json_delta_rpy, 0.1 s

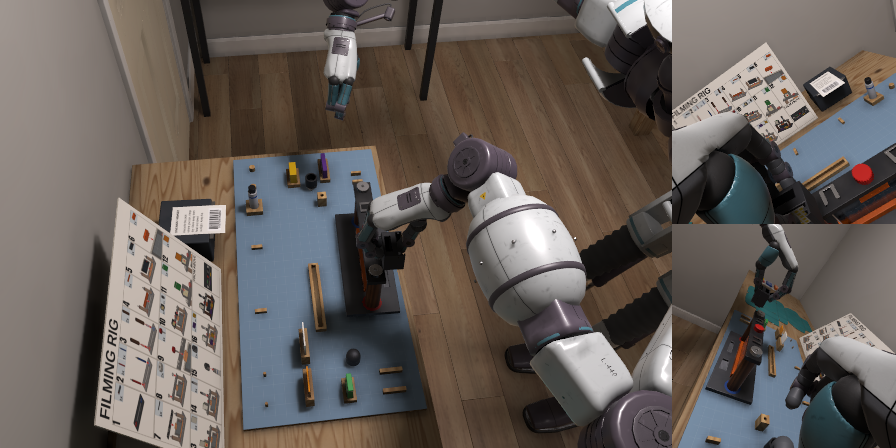R 664 -294 185, 6 20 -98, 29 93 21, 19, tips 24 31 133, 26 86 136, 9 54 93. L 630 94 209, 5 0 -100, -100 3 -5, 21, tips 22 -36 153, 34 -77 155, 9 -78 154. Base. Camera 828 760 1167, -9 -60 -79, -99 13 1

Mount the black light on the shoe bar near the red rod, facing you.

{"left": {"position": {"x": -0.6, "y": -10.1, "z": -6.7}, "rotation": {"roll": -0.1, "pitch": -0.1, "yaw": -0.2}, "grip": 0.05}}
